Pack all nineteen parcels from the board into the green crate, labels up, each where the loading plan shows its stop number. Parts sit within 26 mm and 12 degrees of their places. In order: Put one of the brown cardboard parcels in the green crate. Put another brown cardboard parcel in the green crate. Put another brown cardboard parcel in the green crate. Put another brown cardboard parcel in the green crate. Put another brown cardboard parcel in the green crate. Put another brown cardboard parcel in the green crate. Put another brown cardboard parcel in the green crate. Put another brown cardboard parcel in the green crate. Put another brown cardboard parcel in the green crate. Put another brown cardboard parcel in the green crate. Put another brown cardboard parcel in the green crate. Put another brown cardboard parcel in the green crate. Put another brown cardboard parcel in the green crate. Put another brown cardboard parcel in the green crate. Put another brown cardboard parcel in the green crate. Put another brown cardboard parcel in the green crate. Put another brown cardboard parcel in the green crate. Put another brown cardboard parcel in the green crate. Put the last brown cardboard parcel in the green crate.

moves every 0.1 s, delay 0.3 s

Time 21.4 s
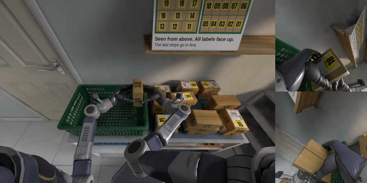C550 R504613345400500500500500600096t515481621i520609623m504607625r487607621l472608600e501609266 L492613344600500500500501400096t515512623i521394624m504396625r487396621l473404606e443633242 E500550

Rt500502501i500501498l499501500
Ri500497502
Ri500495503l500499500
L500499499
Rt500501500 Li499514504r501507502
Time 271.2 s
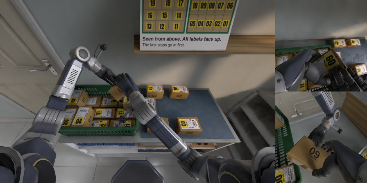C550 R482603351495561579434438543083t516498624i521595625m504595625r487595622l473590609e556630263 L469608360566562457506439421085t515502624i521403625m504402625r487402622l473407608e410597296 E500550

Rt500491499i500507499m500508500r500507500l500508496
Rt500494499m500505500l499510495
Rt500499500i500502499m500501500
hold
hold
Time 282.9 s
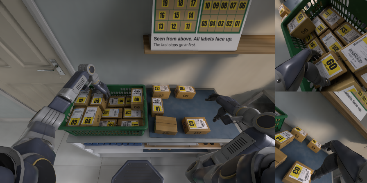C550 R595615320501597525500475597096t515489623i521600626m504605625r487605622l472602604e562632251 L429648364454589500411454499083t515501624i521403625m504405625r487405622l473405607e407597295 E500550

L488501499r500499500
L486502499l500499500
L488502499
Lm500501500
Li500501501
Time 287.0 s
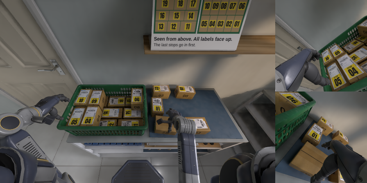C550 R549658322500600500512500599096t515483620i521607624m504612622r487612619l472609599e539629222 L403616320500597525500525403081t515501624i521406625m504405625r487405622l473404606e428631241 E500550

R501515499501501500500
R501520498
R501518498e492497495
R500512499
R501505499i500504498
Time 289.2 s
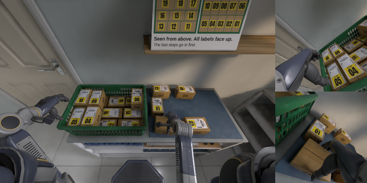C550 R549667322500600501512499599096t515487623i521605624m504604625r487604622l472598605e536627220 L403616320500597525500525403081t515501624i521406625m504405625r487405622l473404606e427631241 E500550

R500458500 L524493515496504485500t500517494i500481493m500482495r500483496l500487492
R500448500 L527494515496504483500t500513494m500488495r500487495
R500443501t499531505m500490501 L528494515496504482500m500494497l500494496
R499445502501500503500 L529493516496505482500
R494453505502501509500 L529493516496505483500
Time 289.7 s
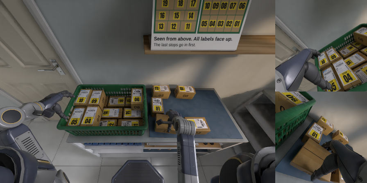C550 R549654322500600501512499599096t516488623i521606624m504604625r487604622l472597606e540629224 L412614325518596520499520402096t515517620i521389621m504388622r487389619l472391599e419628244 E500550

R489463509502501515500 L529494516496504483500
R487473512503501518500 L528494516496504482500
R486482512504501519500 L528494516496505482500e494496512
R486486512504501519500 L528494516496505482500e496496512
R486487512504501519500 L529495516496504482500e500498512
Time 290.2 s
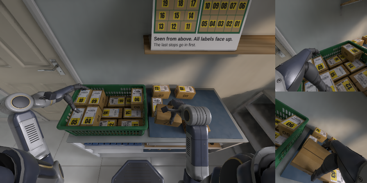C550 R545629325485599504514498599096t515488623i521605624m504604625r487604622l472597606e553633242 L428610334550586509496512401096t515522618i521385619m504384620r487384616l472387596e413625252 E500550

R486488512504501519500 L529495516496504483500
R486488512504502519500 L529495516496504483500
R486488512504502519500 L529495516496504482500
R486488512504501519500 L529496516496504482500
R485488512504501519500 L529496516496504483500
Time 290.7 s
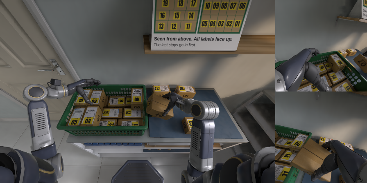C550 R535622333451587511517497599096t515488623i521605624m504604625r487605622l472597606e555633245 L445607343575565496490506401096t515522617i521385619m504384620r487384616l472387596e413623259 E500550

R485488512504502519500 L530495516496504483500
R485489511504502519500i500485504r501496501 L530495515496504482500
R485489511504501519500 L530496515495504482500
R485489512504501519500 L530496516495504482500
R485489512504502519500 L530496516496504483500
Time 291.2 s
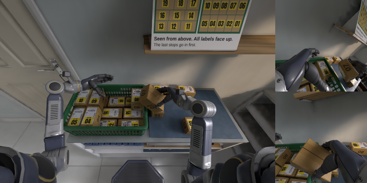C550 R526615340425564518520497598096t514488623i521605624m504604625r487605622l472597606e554633244 L461604352592537485483502402096t515522617i521385619m504384620r487384616l472387596e417623266 E500550

R484489512504502519500 L528497514496503484500
R484490512504501519500 L524497512497503487500
R483490512504501519500 L514498506498501492500
R483489511504502518500 L504498501499500497500
R484489510504502517500
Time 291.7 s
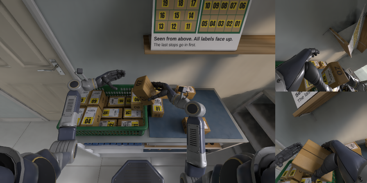C550 R516608348408532523523498597096t514488623i521606624m503604625r488605622l472597606e553633242 L477601360597504475475500403096t515522617i521385619m504384620r487384616l472387596e422623273 E500550

R486491509503501515500
R492495505502500510500
R498498501t502531505i499486504m501489501r500495501
hold
hold
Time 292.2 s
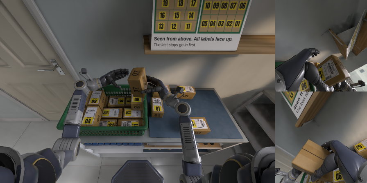C550 R507602354403502525525500597096t514488623i521606624m503604625r488605622l472597606e554633243 L479600361597500474474500403096t515522617i521385619m504384620r487384616l472387596e423623274 E500550

hold
hold
L501500499
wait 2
L500500498
hold
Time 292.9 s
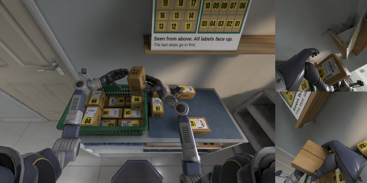C550 R507602354403500526526500597096t514488623i521605624m503604625r487604622l472597606e554633243 L479600361597500474474500403096t515522617i521385619m504384620r487384616l472387596e423623274 E500550

hold
Rt503531505m502489501r500495501 L506503497500500496500
L513507495499499493500e507506492
L519509493499499492500
L521507492499499492500
L520503493499500495500
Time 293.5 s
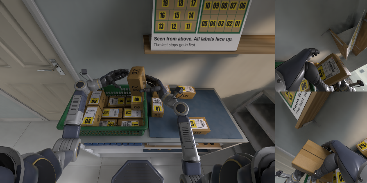C550 R507602354403500526526500597096t515487623i521605624m504604625r487604622l472597606e554633243 L481601361597496475475501403096t515522617i521385619m504384620r487384616l472387596e425624272 E500550

L516499494
Rt500532505i499487504 L510498496
hold
hold
Lt500496502i500503502m500504502r500504503l500504503
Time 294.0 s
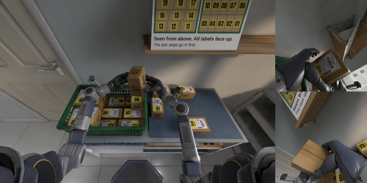C550 R507602354403500526526500597096t516487623i521605624m504604625r487604622l472597606e553633243 L490603358596487475475502403096t515522617i521385619m504384620r487384616l472387596e429627269 E500550

Lt500495503i500504503m500505503r500505503l500505504
Li500504503r500506503
Li500505503m500504503r500506503l500505503
Lt500496502i500506503m500504502r500505502l500507504
Lt500496502i500507503m500505502r500504502
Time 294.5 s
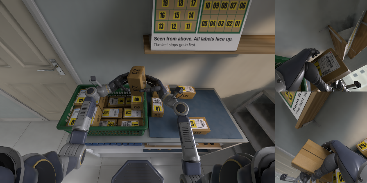C550 R507602354403500526526500597096t515488623i520605624m504604625r487604622l472597606e554633243 L491603358596487475475501403096t515518620i521388621m504388622r487388619l472391599e429627269 E500550

Li500502501m500505501r500504501l500502501
Lt500497502i499500500m500504501r500506500
Lt500496502m500504501l500499500
Lt500497501i500503501m500502501r500501500l500502501
R501499499500501500500 Lt500486503i500508503m500505501r500503501l500503502
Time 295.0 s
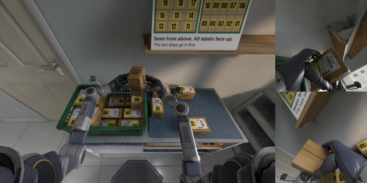C550 R507602354403500525525500597096t515488623i520605624m504604625r487604622l472597606e554633243 L491603358596487476476501403096t515514622i521392623m504394625r487395622l472398603e429627269 E500550

Lt500476504i500513504m500508501r500505501
Lt501474504i500514504m500509501r500506501
Rt500532505i499488503r500495501 Lt500474504i500518504m500513500l500502501
Lt500471504l500504502
Lr501506501
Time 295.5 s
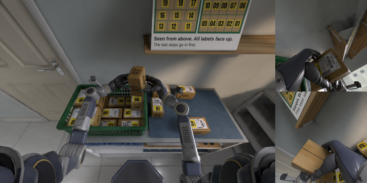C550 R507602354403501526526500597096t515487623i520605624m504604625r487604622l472597606e553633243 L491603358596487475475502403096t515511623i521394624m504395625r487396621l472399604e429627269 E500550

R500499500
Rt499524505i500491503m501492501r500496501l500499501
Rt500508502i500497501m500497500r500499500l500500501
Rt500499500i500501500m500501500r500501500l500501500
Rt500499500i500503498m500502500r500503500l500502499
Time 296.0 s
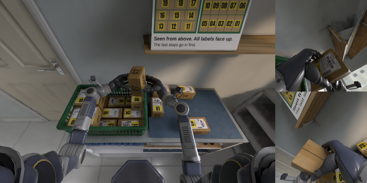C550 R507602354403500525525500597096t515487623i520605624m504604625r487604622l472597606e554633243 L491603358596487475475502403096t515512623i521395624m504397625r488397621l472404606e429627269 E500550

Rt501499500i500506497m500504499r500504499l500504498
Rt501498499i500505497m500505498r500505498l500505498
Rt501492495i501511493m500509495r500508495l500508495 Li499514504r500506501
Rt501492495i501508495r501507496l500511493
Rt500497497i501504497
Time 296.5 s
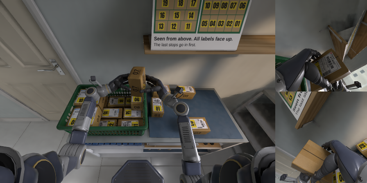C550 R507602354403500526526500597096t515482621i520607624m504608625r487608621l472600605e554633243 L491603358596487475475501403096t515512623i521396625m504397625r488397621l472404606e429627269 E500550

Rt500502500l500507495
Rt500503501
Rt502501500
Rt500501500 L500499499
hold
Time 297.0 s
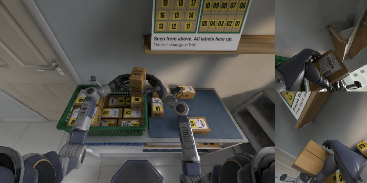C550 R507602354403500526526500597096t515479618i521614619m503615620r488615617l472612597e554633243 L491603358596487475475501403096t515513623i520396625m503397625r487397621l472404606e429627269 E500550

Rt499500500
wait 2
R512498496 L490500501
R525496492 L481501503501500500500
R538495488500500497500 L480501501505503503500
R544496486500500493500 L486499497510507507500i500513503m502510501r500506502
R541499486500500488500 L491497495513509510500
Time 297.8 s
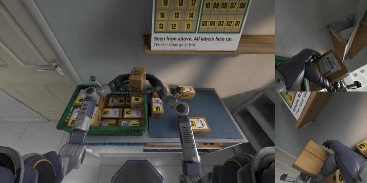C550 R511602353403500526526500597096t515479618i521614619m503615620r488615617l472613596e552633242 L488604359596487475475502403096t515513623i520396625m503397625r487397621l472404606e428626269 E500550

R535501486500499484500 L494497494513509510500
R531503486500499482500 L495497493513508510500
R530503486500500481500 L496496493513508510500t500470505r501505501
R529503486500500481500 L495496493513509510500
R529503486500499481500 L495496493513509510500
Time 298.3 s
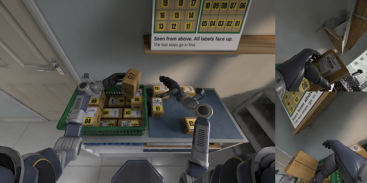C550 R531602347405519526525495597096t515479618i521614619m504615620r488615617l472613596e553633243 L481604357592508462462516409096t515513623i521396625m504397625r487397622l472404606e423621277 E500550

R529504487500499482500 L496497493513509510500e489486513
R529504487500500482500e515498507 L496497493513509510500
R529503486500500481500e515499507 L495496493512508510500
R529503486500499481500e514498508 L496496492512508510500
R528504486500499482500 L496497492513509509500
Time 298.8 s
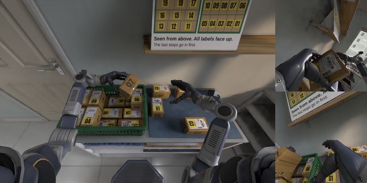C550 R549606339420553526522486597096t515479618i521614619m504615620r488615617l472613596e557633247 L478604353580538453441528424096t514513623i521396625m504397625r488397622l472404606e417615284 E500550

R528504486499500482500 L496497492513509509500
R528504486499500481500 L496497492513509510500t502470505i499512503r500505501
R528504486500500481500 L496497492513509510500
R528505487500499481500 L496499493513509510500
R528505487500499481500 L496502495513509510500
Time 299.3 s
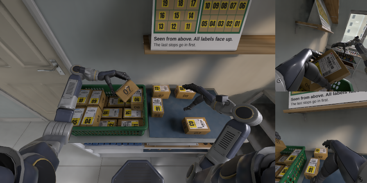C550 R564609333440576525516480597096t515479618i521614619m504615620r488615617l472613596e563632250 L475604350564560453426532440096t514513623i521396625m504397625r488397622l472404606e414609288 E500550

R527505486500500482500 L496506497513508510500
R527505486500500482500 L496509498513508510500
R527505486500500481500 L496513501513509510500
R527505486499500481500 L497518504513509510500
R525505487499500483500 L496524507513509510500t500469505i499512503e499494505
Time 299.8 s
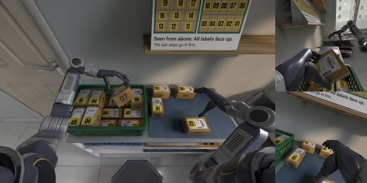C550 R581613326470592525508476597096t515479618i521614619m504615620r488615617l472613596e565631250 L472607348543582462412528461096t515513623i521396625m504397625r488397622l472404606e411605291 E500550

R522505489500500486500 L496529510513508510500e499495505
R513503493500500492500 L496534514513508509500e502497505
R504500497500500497500 L496537516513509509500t499470504r500506501
R500499499 L496539516513509510500
L496539516513508510500
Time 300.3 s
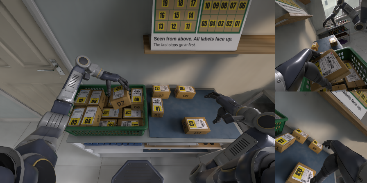C550 R595616320499597525500475597096t515479618i521614619m504615620r488615617l472613596e564632248 L470620353521595478403518483096t516512623i520395625m504397625r487397622l472404606e411602294 E500550

L496533513511507509500
L497525510509505507500
L499513505505503503500
L500504500502501501500
Lt498470504i500512503m500511500
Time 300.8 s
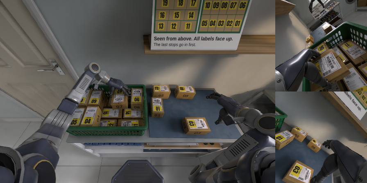C550 R595615319500597525500475597096t515479618i521614619m504615620r488615617l472613596e564632248 L466641362502600498400502500096t516512623i520395624m504397625r487397622l472404606e415603295 E500550

hold
hold
hold
L500498499
Lt497471504m501511501
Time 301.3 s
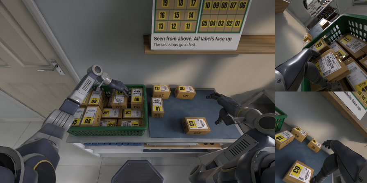C550 R595616320500597525500475597096t515479618i521614619m504615620r488615617l472613596e564632248 L466643363500600501400500502096t516512623i520395624m504397625r487397622l472404606e415603295 E500550

L499498499
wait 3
L499503504497501500500
L499509509494501500500
L499515507
L499519502498500500500
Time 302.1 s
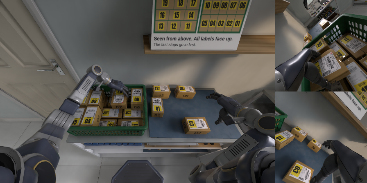C550 R595615320500597525500475597096t515479618i521614619m504615620r488615617l472613596e564632248 L466643363500600500400500502096t515512623i520395624m504397625r487397622l472404606e416602297 E500550

L499516499
L500510498
L500504498
L500501499i499511503m501512501r501507502
hold
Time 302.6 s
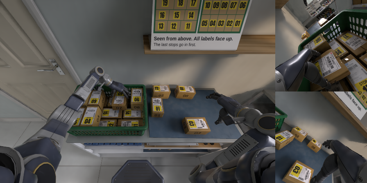C550 R595615319500597525500475597096t515479618i521614619m504615620r488615617l472613596e564632248 L466652366501600494400501502096t514512623i521395624m504397625r487397622l472404606e420601299 E500550

hold
hold
hold
Lt499486504i500506502m501506501r500503501
Lt500501500i500501500m500501500r500501500
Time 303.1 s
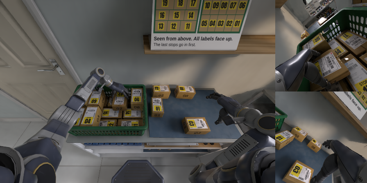C550 R595616320500597525500475597096t515479618i521614619m504615620r488615617l472613596e564632248 L466653366500600494400500502096t515512623i520395624m504396625r488397622l472404606e420601300 E500550

Lt500501500i500499499m500498500r500498500l500499499
Lt500501500i500497498m500497500r500497499l500497499
Lt500501500i500492497m500495499r500495499l500496498
Lt500505497i500492495m500494497r500494497l499490495
Lt500505497i500490494l500490494
Lt500502498i500498498
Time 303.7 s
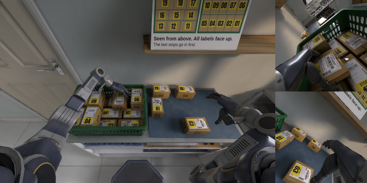C550 R595616320500597525500475597096t515479618i521614619m504615620r488615617l472613596e564632248 L466653366500600494400501502096t515516622i521393624m504393625r488393621l472403606e420601300 E500550

Lt500499500i500502501
Lr500499500l499496498
L499499499501500497500
L498499499501499492500
L496499498501499488500l500498498
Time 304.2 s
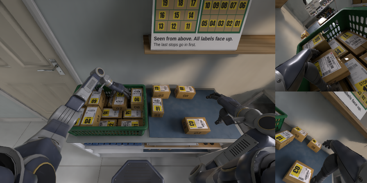C550 R595615320500597525500475597096t515479618i521614619m504615620r488615617l472613596e564632248 L466653366501600494400501503096t515518620i521389621m504389622r487388619l472394601e420601299 E500550

L495499497502499486500e495505493
L495499498502499485500l500499499
L495500498502498485500
L496501498502498486500
L496500498502499487500
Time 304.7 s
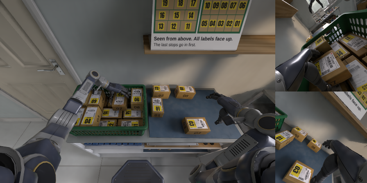C550 R595616320500597525500475597096t515479618i521614619m504615620r488615617l472613596e564632248 L465653366522598497402522501096t515518620i521389621m504389622r487388619l472391599e418604296 E500550

L498499498501500490500
L499500498
L500500499
hold
Lt500492504i500507504m500508503r500509503l500507505
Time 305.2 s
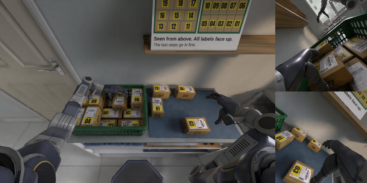C550 R595616320500597525500475597096t515479618i521614619m504615620r488615617l472613596e564632248 L464653365541591500409541500096t515518620i521389621m504389622r487388619l472391599e419607294 E500550

L499499499t500489504i500510504m500511503r500513503l500510506
Lt500489503i500513503m500511502l500509506
Lt500498501i500503501m500498500r500503500l500503502
Lt500497501i501498499m500496500
Lt500493502i500499500m500497500
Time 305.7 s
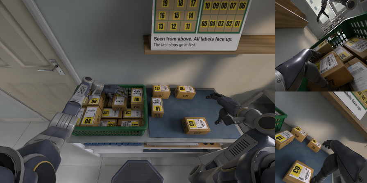C550 R595616320500597525500475597096t515479618i521614619m504615620r488615617l472613596e564632248 L464653366541591500409541500095t515509624i520400626m504399625r488400622l472400605e419606294 E500550

Lt500486503i500507502m500506501r500503500l501502501
Li500507502r500505500l501503502
hold
Lt500495501i500503500
hold
